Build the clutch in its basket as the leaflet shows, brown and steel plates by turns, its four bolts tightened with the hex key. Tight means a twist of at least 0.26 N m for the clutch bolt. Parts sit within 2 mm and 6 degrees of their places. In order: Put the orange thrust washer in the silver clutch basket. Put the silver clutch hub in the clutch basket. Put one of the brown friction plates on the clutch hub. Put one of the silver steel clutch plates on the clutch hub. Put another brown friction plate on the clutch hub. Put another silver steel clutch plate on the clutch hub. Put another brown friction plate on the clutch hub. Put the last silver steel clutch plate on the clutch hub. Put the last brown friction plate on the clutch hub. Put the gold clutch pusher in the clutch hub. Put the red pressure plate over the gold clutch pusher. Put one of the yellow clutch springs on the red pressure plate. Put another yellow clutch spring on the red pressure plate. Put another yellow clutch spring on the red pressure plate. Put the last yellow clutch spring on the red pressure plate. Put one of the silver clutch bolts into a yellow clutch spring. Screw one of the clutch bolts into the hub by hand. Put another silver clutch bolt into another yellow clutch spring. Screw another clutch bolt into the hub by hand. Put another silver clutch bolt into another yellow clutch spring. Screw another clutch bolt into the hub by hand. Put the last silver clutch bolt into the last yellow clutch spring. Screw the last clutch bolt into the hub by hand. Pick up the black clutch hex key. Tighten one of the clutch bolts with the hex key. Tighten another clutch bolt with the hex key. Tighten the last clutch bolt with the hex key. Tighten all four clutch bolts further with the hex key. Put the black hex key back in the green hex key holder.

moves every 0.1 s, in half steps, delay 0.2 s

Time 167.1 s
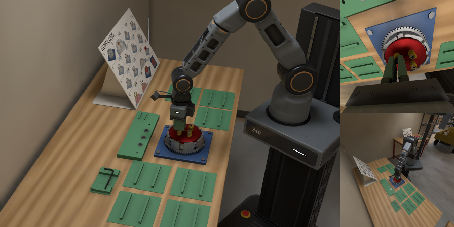C534 R516750594500600500536500593008e568633599

R500500500500606500500
R500500500500606500500
R500502500500606500500
R500502500500604500500
R500502500500606500500
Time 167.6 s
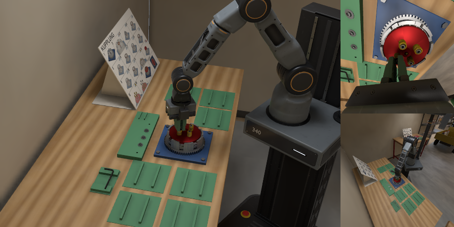C534 R517750594500600500598500520008e568633599

R500502500501606498500
R500502500501606498500
R500502500502604501500
R500502500502594501500
R500502500500580500506
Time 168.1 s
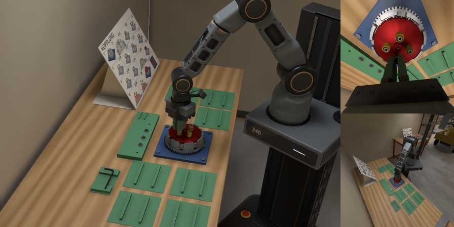C534 R516750594500600500562500422008e568633599

R500502500500548500500
hold
hold
R500498500500494500500
R500498500500466500500
